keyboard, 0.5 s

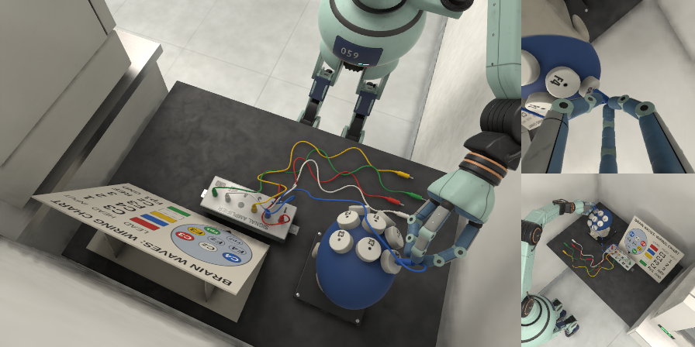R 253 548 108, -51 50 -70, 20 -72 -67, 6, tips 0 -18 147, 7 5 145, -5 4 145. Base. Camera 839, -1 91 42, 100 1 0

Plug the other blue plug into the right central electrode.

> a3 f6 w3 z3
